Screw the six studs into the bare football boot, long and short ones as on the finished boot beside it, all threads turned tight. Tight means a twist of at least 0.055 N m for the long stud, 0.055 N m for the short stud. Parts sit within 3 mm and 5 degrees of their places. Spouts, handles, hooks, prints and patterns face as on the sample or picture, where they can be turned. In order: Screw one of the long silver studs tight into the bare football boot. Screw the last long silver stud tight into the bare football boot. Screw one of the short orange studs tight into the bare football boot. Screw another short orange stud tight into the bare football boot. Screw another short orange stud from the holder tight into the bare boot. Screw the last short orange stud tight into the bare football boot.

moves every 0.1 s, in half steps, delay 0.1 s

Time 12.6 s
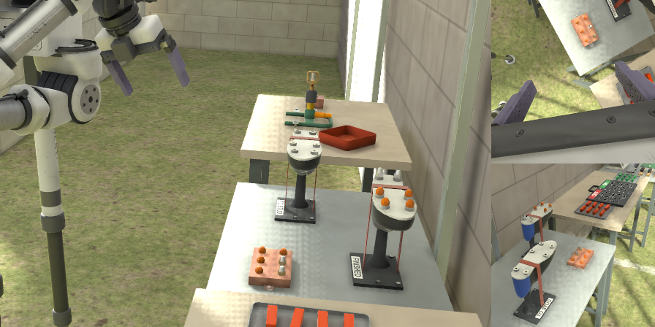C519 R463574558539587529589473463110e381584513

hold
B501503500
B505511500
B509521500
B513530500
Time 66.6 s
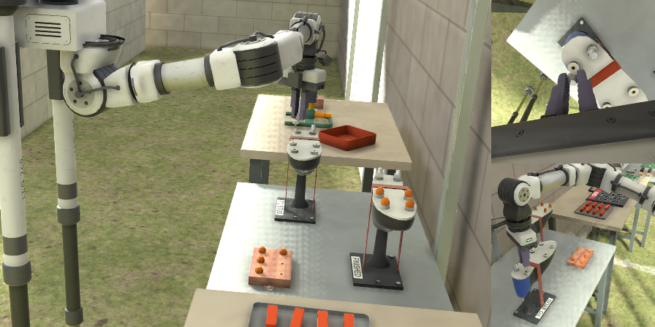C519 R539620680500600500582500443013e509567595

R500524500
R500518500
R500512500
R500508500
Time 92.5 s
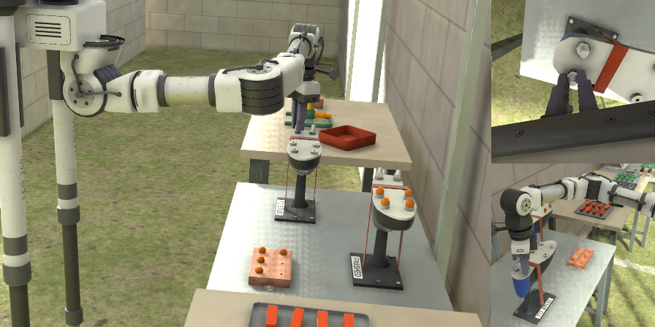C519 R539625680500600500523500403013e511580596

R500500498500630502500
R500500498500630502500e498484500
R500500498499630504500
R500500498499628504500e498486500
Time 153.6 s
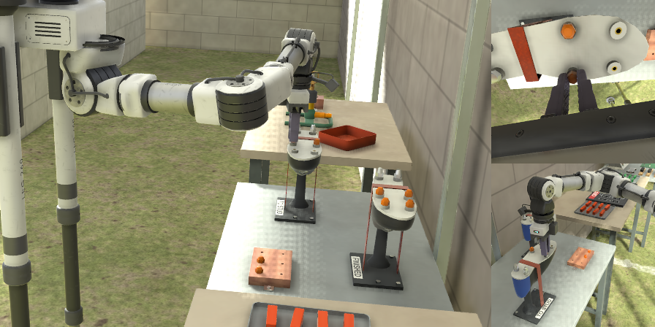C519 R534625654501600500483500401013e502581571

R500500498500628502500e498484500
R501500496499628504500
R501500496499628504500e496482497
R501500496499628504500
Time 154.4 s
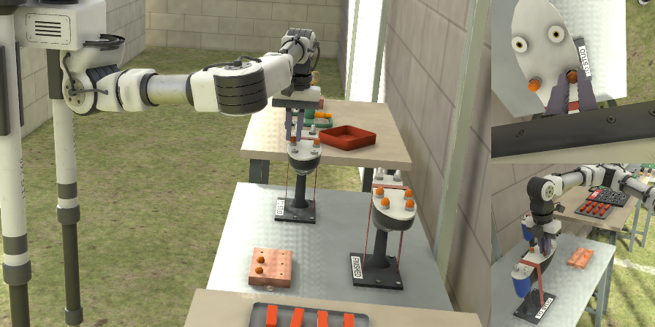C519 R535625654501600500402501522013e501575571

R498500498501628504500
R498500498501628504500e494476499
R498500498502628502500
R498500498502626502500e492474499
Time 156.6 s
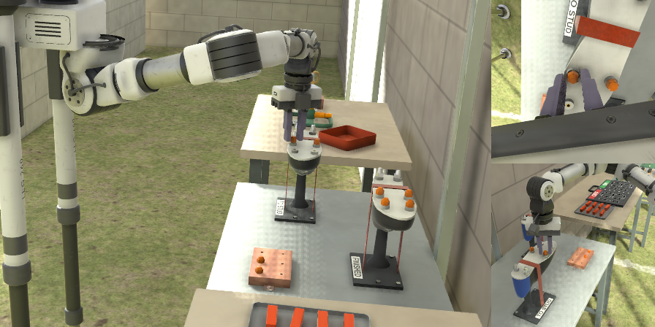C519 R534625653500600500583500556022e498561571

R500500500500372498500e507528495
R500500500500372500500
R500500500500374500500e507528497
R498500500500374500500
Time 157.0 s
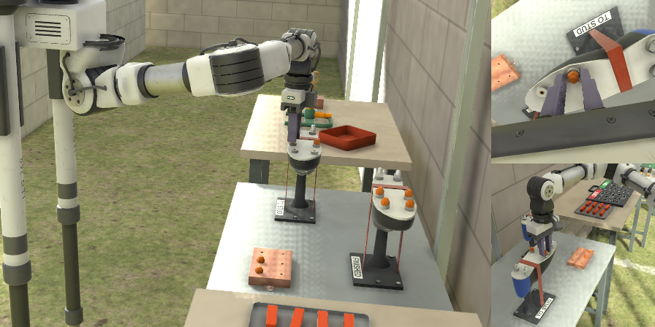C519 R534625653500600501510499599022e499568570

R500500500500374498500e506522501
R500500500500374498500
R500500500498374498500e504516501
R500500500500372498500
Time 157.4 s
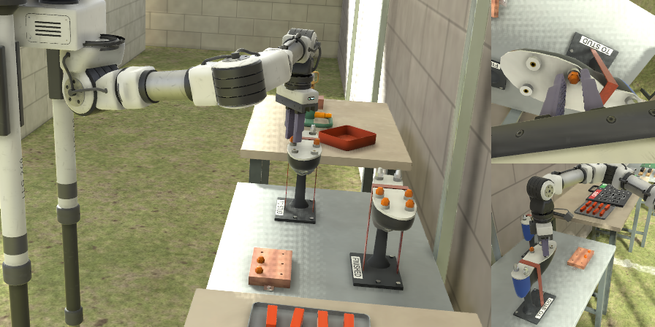C519 R534624653500600501439499579022e500571570

R500500500500372498500e504520501
R500500500500374500500
R500500500498374498500e504514503
R500502500498374498500
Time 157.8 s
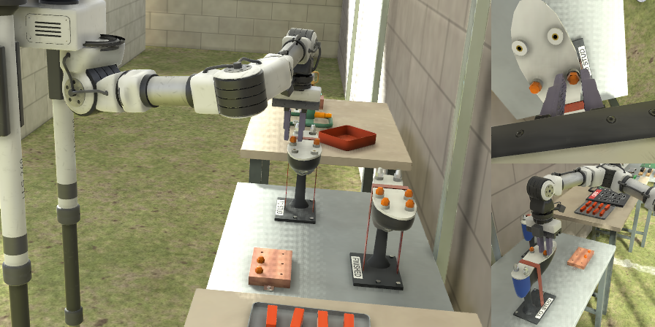C519 R534625653500600500400500493022e501577570

R500500500500374498500e502512500
R500500500500374500500
R500500500500374500500e502512500
R500502500500372498500
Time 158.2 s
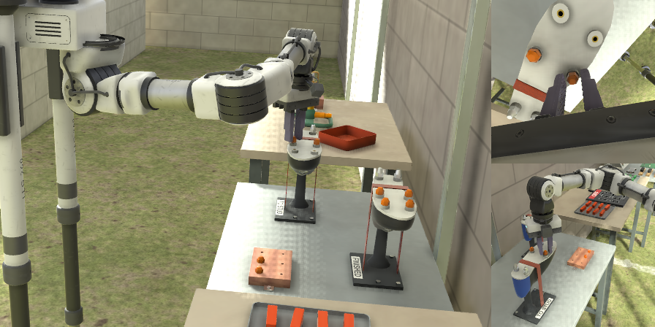C519 R534625653500600500432500426022e502579571

R500500498500372498500e502510502
R500500500500374498500
R500500500500374498500e502508502
R500500500500382500478
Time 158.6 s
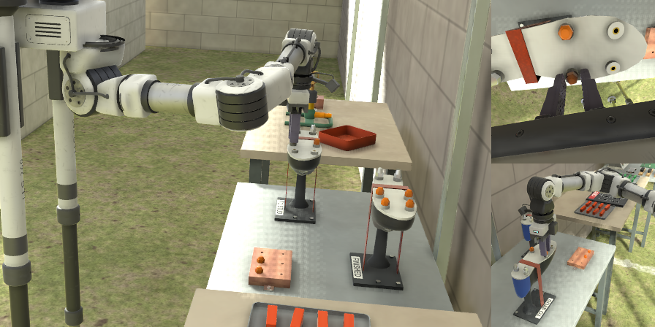C519 R534625654500600500524500403022e502583571

R500500498500422500500
R500500500500466500500
hold
hold
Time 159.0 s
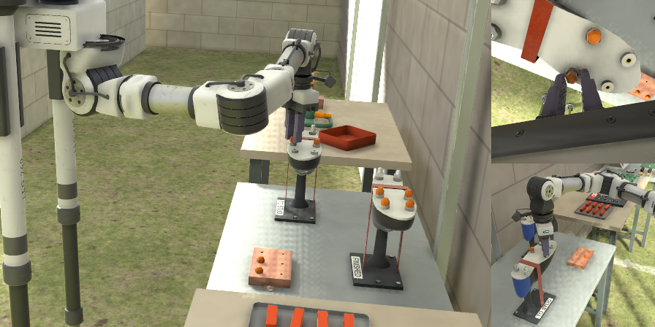C519 R534625654500600500556500417013e503584571

hold
hold
hold
R500500498498550500500e493454495
R500500498498598500500e492444497
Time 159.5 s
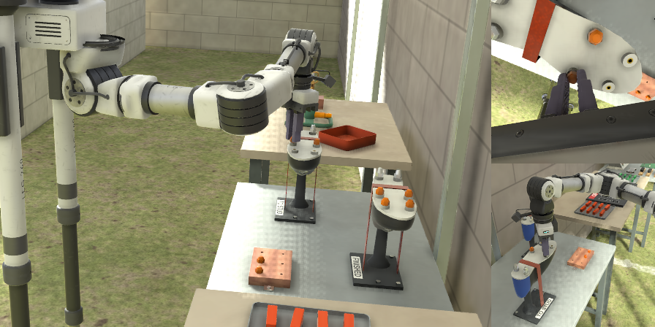C519 R534625654500600500548500412013e502581571

R500500498498626500500
R500500498500628502500e496476499
R500500498500628502500
R500500498500628502500e497476504
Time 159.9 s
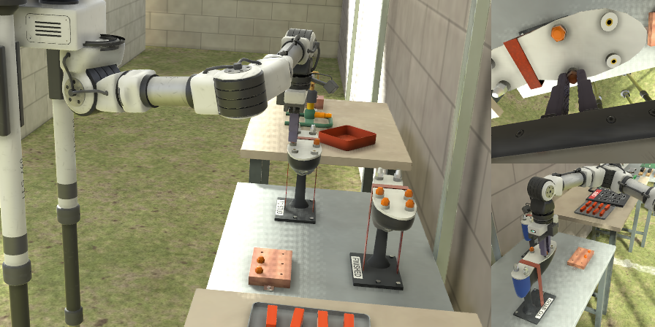C519 R534625654501600500475501403013e501576570

R500500498499628504500
R500500498499628504500e496476501
R500500498499628504500
R500500498501628504500e494472501
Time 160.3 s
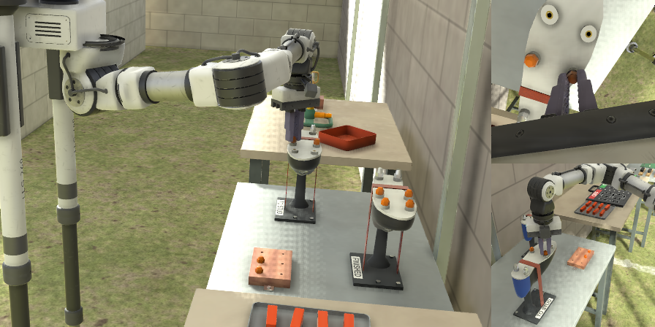C519 R534625654501600500406501467013e500570570

R500500498501628504500e496490497
R500500498501628504500
R498500498501628504500
R498500498501628504500e494476501
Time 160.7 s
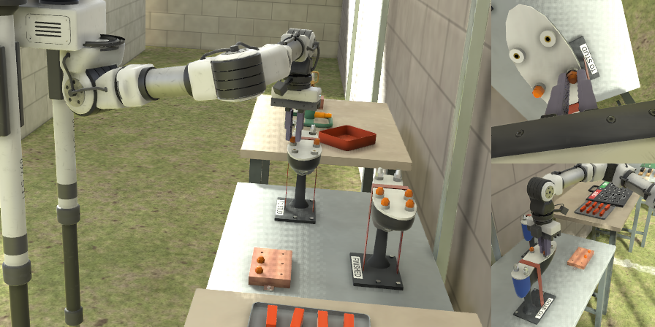C519 R535625654501600499414501551013e500568571

R498498498503628505500
R498498498504628503500e490468500
R498498498504628503500
R498498500504628503500
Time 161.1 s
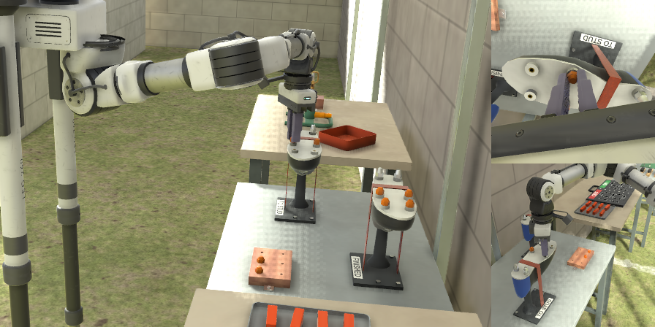C519 R535625654501600499484501599013e498561572

R498498500504628503500
R498498500504628503500e498500498
R498498500502628502500e501510494
R498498500502628502500
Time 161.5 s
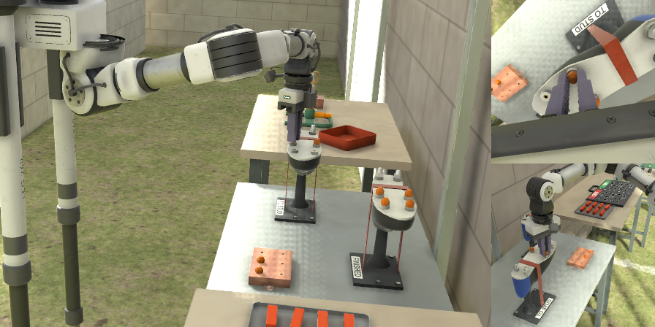C519 R535625653500600499557501582013e498559572

R498498500502628500500e492480501
R498498500502620500510
R500498500502578500509
R500498500502534500500
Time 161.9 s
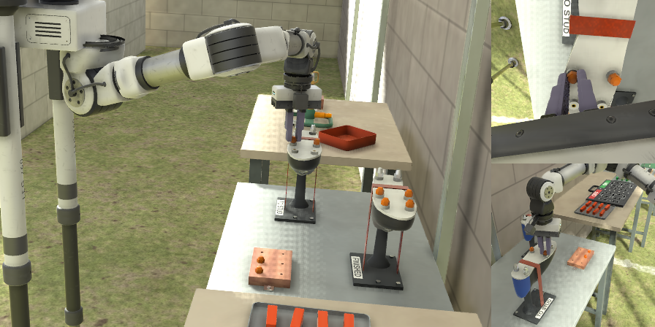C519 R535625653500600499599500513013e497557572

hold
R500500500502500500500
hold
hold
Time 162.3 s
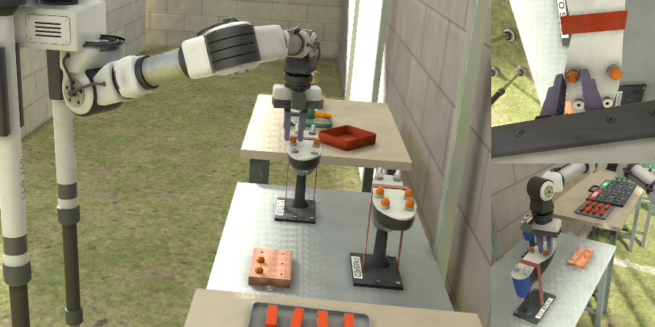C519 R535625653500600500600500506022e497556572

hold
R500500500500452500500e502506498
R500500500500402500500
R500500500500376500500e509532494
R500500500500374498500
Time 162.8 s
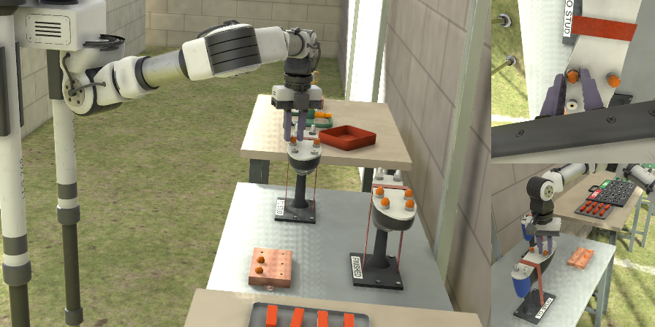C519 R534625653500600500588500547022e498560571

R500500500500374498500e507528495
R500500500500372498500
R500500500500374500500e508528499
R500502500500374500500
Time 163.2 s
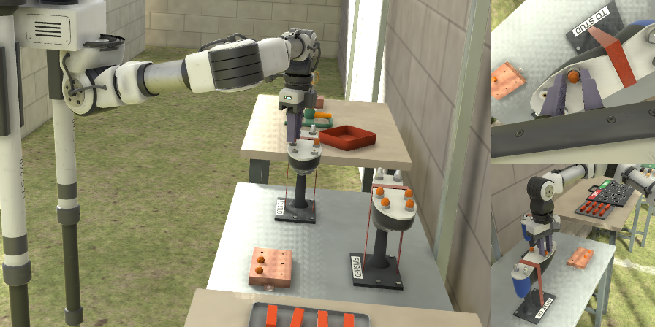C519 R534624653500600500521500598022e499567570

R500502500500374500500e506524499
R500500500500372498500
R500500500500374498500e504516501
R498500500500374498500
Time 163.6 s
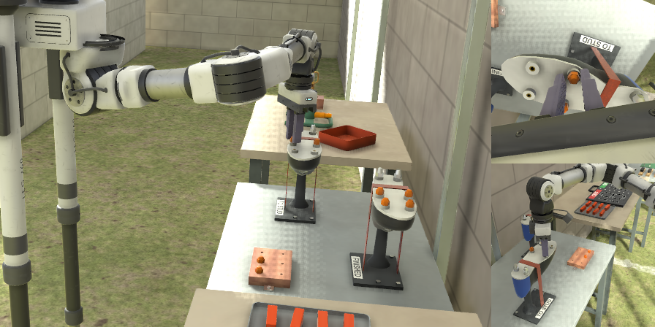C519 R534625653500600500439500579022e500572570

R500500500500374498500e504518501
R500500500500372498500
R500500500498372498500e505516505
R500500500498374498500
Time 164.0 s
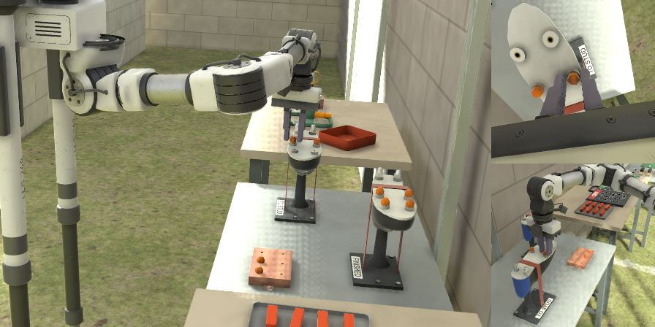C519 R534625653500600500400500504022e501576570

R500500500500374500500e504516503
R500502500500374500500
R500500500500374498500e502514500
R500500500500374498500
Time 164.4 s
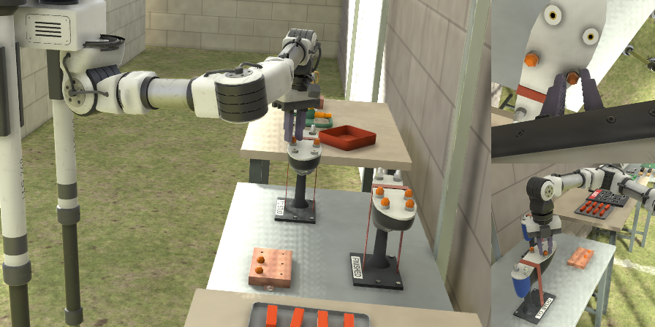C519 R534625653500600500432500426022e502580571

R500500498500374498500e502508502
R500502500500372500500
R500500500500372500500e502508502
R500500500500382498478
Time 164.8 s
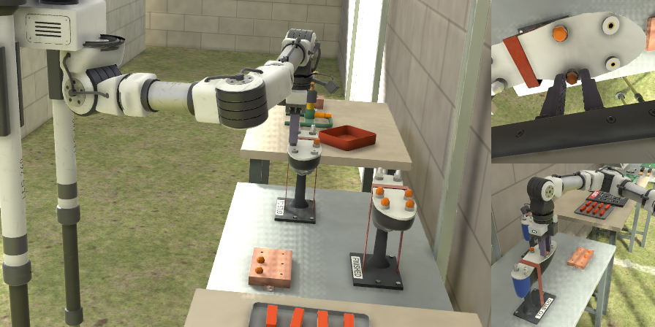C519 R534625653500600500513500401022e502582571

R500500500500422498500
R500500500
R500500500500494500500
hold
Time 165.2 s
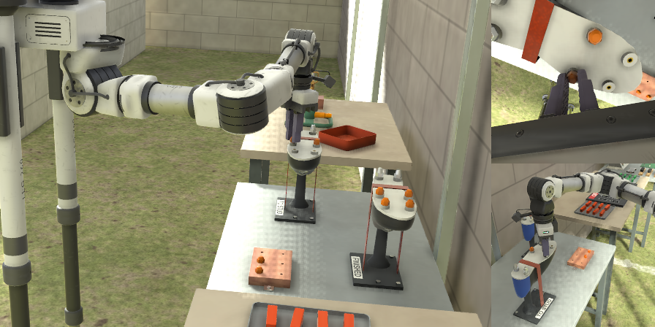C519 R534625654500600500556500417013e502583571

hold
hold
hold
R502500498500548500500e498492498
R502500498500598502500
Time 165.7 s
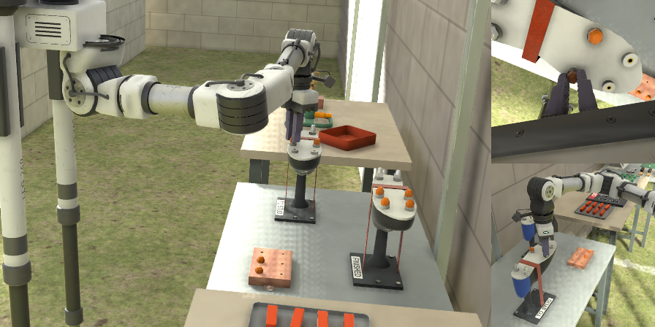C519 R534625654500600500548500412013e502583571

R502500498498626502500e500482502
R502500498500628502500
R502500498500628502500e498482500
R502500498500628502500
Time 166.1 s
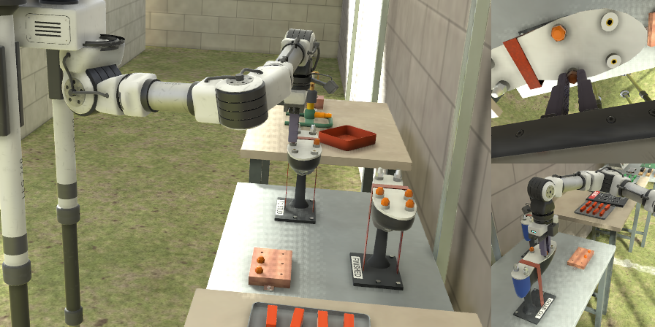C519 R534625654501600500465500406013e502580571

R501500496499630504500e496480497
R501500496499630504500
R501500496499628504500e496482497
R501500496499628504500
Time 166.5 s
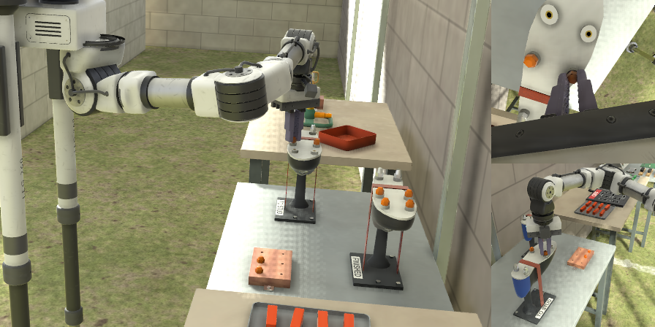C519 R534625654501600500406501467013e502577571

R501500496501628504500e496480499
R501500496502630502500
R499500496502630502500e494478497
R499500496502628502500
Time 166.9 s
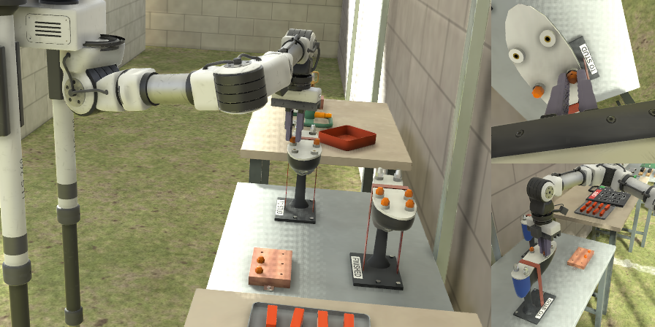C519 R535625654501600499414501551013e501573571

R498500498502628502500e492474497
R498500498502628502500
R498500498502628502500e492476497
R498500498504628503500
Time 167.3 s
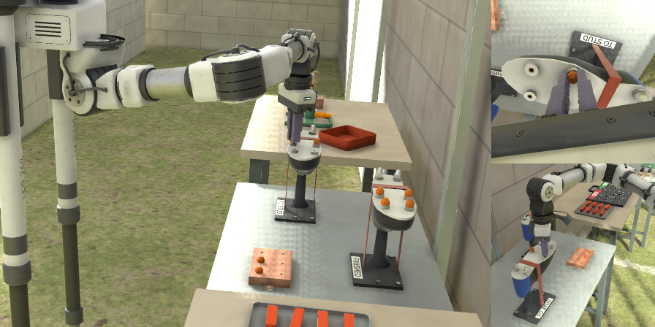C519 R535625654501600499483501599013e500568571

R498500498504630503500e491474496
R498500500504630503500
R498500500504628503500e490470500
R498500500504628503500
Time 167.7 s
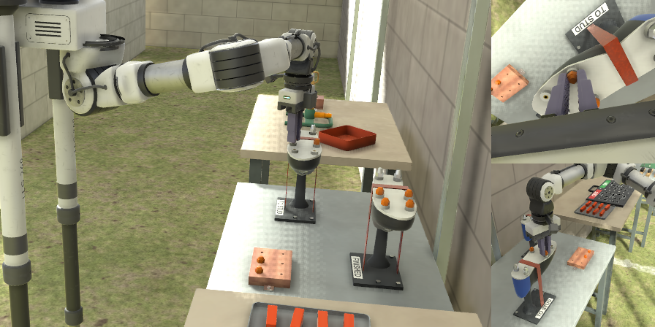C519 R535625653500600499565501576013e499563571

R498500500504628501500e487466502
R498500500502620500510
R500500500502580500509
hold
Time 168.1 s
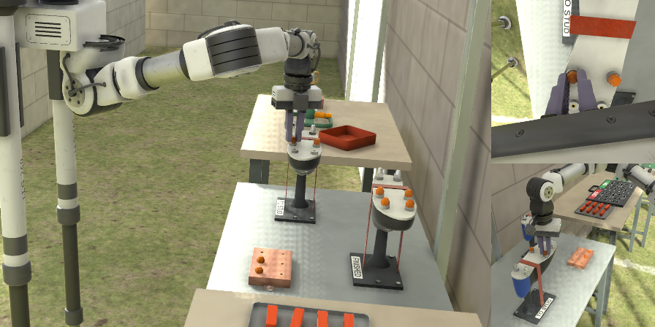C519 R535625653500600499599500510014e497557572

R500500500502508500500
hold
hold
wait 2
R500500500500450500500e503510496
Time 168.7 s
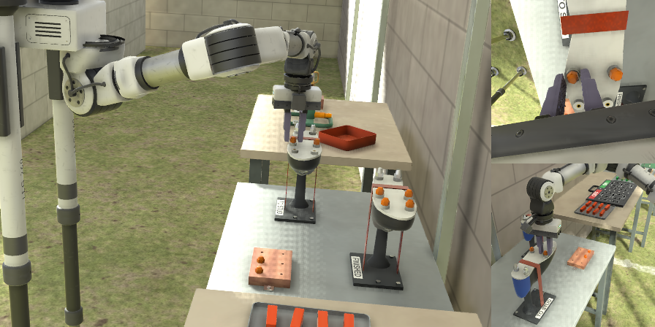C519 R535625653500600500600500507022e497557572

R500500500500402498500
R500500500500376498500e509532494
R500500500500374498500
R500500500500374500500e509528498
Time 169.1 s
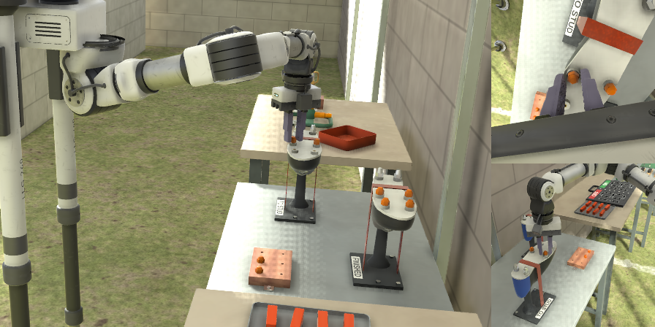C519 R534625653500600500583500556022e498561571

R500500500500374500500
R500500500500374498500e506526499
R500500500500372498500
R500500500500372498500e506522501
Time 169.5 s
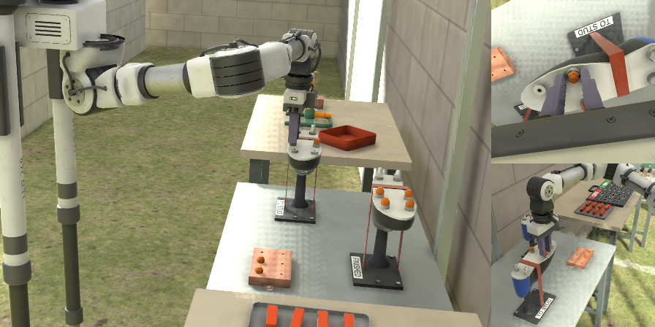C519 R534625653500600501500499600022e500569570

R500500500500374500500
R500500500498374498500e504520499
R500500500500374498500
R500500500500374498500e504518501
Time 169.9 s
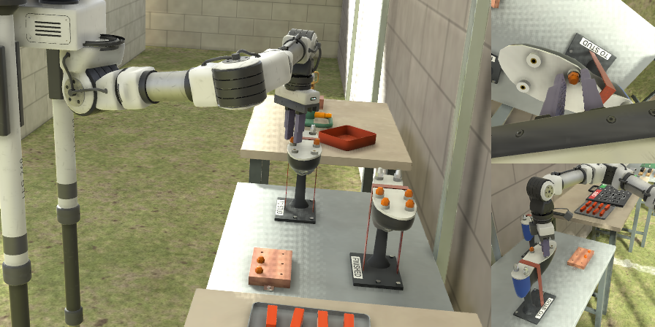C519 R534625653500600500431500572022e500572570

R500502500500374500500
R500500500498372498500e504514503
R500500500500372498500
R500500500500374498500e502514500
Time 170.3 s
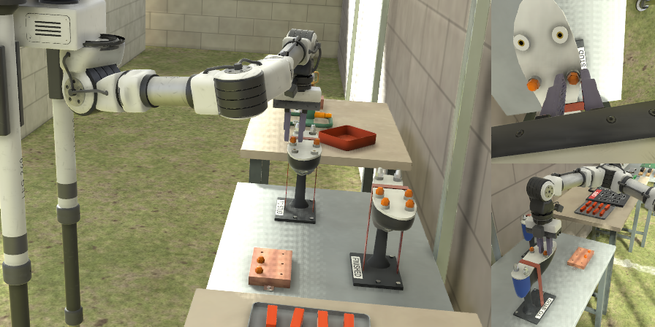C519 R534625653500600500402500482022e501577570

R500500500500374500500
R500500500498374498500e502512500
R500500500500374498500
R500500498500374498500e502510502
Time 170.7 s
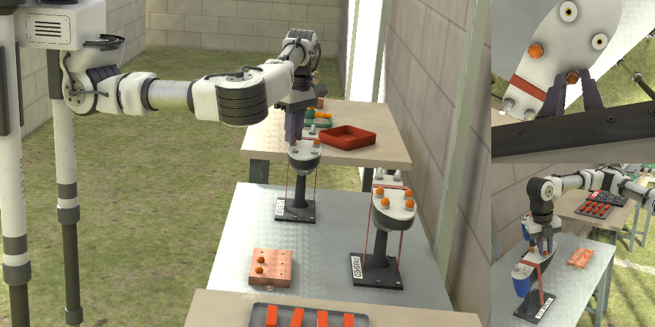C519 R534625653500600500441500419022e502580571

R500500500500374500500
R500500500500374498500e502508502
R500500500500380498478
R500500498500420500500
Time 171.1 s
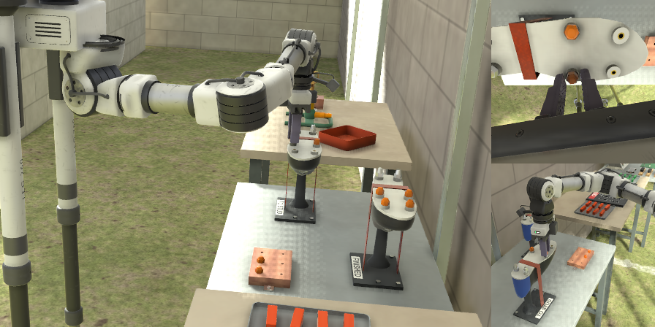C519 R534625653500600500534500406022e502583571

hold
hold
hold
hold
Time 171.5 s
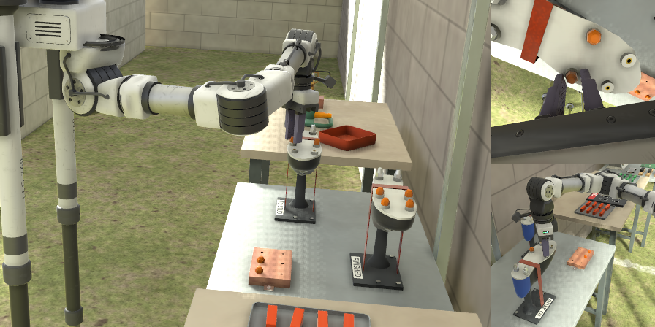C519 R534625653500600500556500417022e503584571

hold
hold
hold
hold
R502500498498546500500e498488498
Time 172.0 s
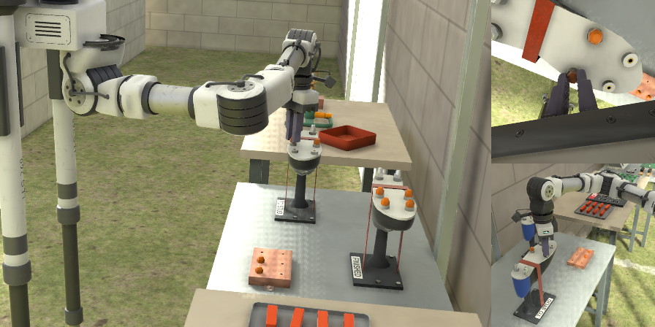C519 R534625654499600500556501417013e503584571

R502500498498594500500
R502500498498620500500e497486495
R502500498498622500500
R502500498498624502500e498480500
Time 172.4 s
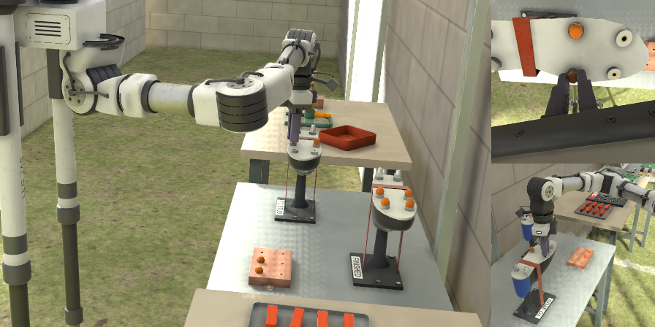C519 R534625654500600501499501400013e502582571

R502500498498624502500
R501500496500624502500e496480497
R501500496500624502500
R501500496499624504500e496482497
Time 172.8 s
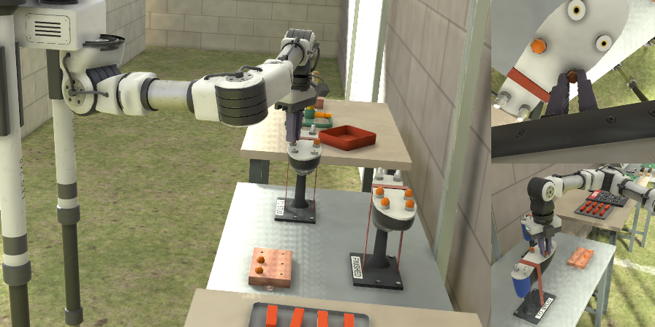C519 R534625654501600500425501434013e502578570

R501500496499624504500
R501500496499624504500e496484497
R501500496499624504500e496478499
R499500496501624504500
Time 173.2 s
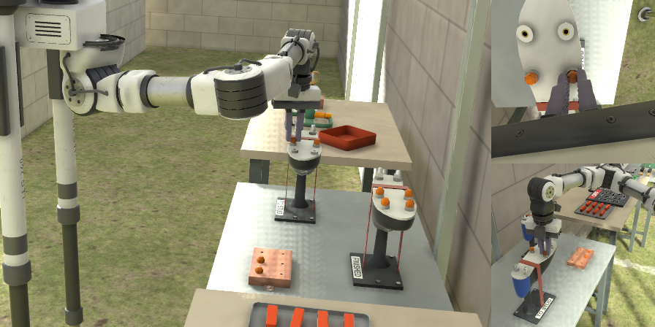C519 R534625654501600500401501512013e501575571

R499500496501624504500e496482499
R498500498501624504500
R498500498501624504500e494476499
R498500498503624505500
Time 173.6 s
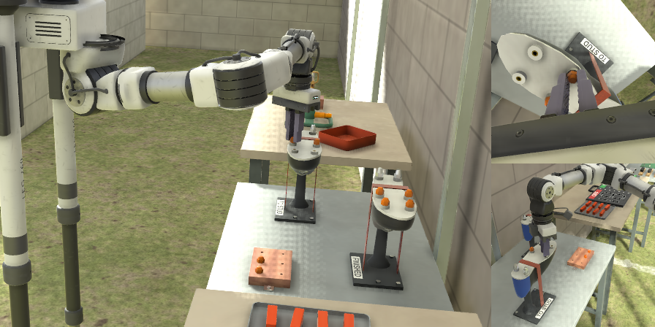C519 R535625654501600499434502575013e501572571

R498500498504620503500
R498500498504610503500e493484495
R498500498504594503500
R498500500504576503500
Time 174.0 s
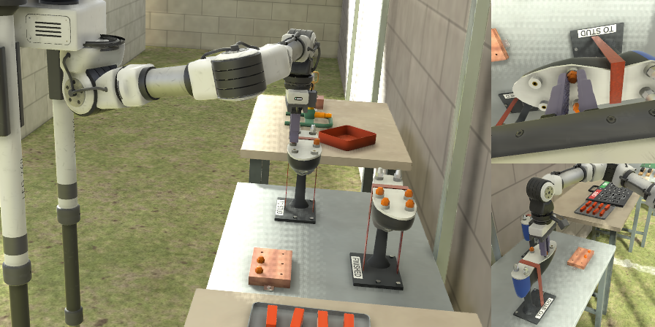C519 R535625654501600499517501599013e500566571

R498500500502560502500e494486497
R498500500502546500500
R498500500502534500500
R498500500502524500500
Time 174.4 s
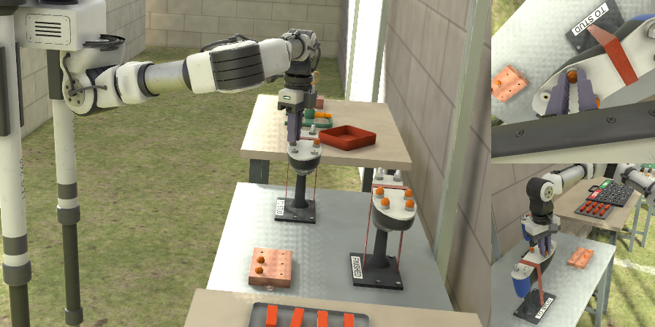C519 R535625653500600499550501586013e499564571

R500500500500500500500
hold
hold
hold
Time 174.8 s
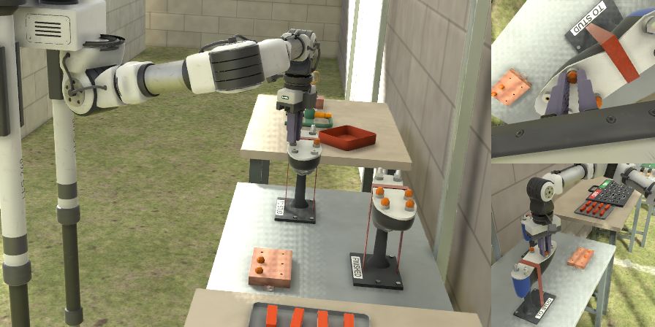C519 R535625653501600500553500585013e499564571

hold
R500500500500502500500
R500500500500504500500
hold
hold
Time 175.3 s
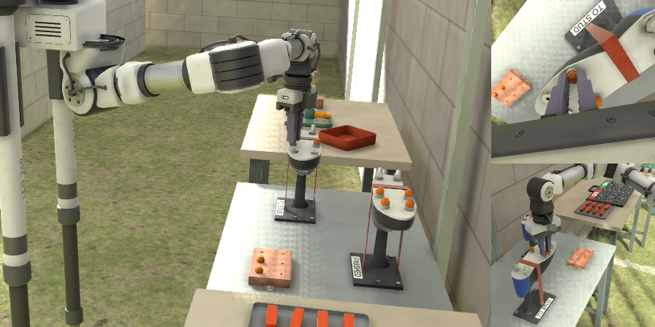C519 R535625653501600500554500584013e499564571

R500500500500502500500
R500500500500504500500
R500500500500504500500
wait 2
R500500500500504500510
R500500500500504500509
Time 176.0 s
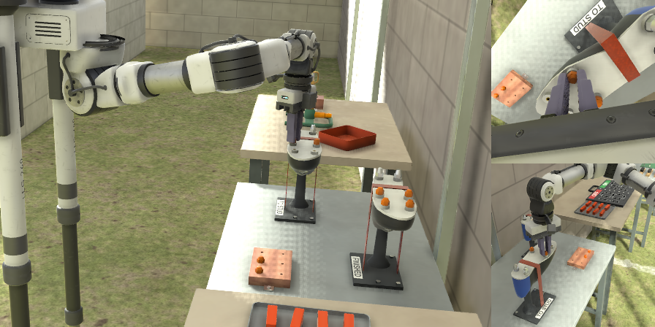C519 R535625653501600500555500583013e499564571

hold
hold
hold
hold
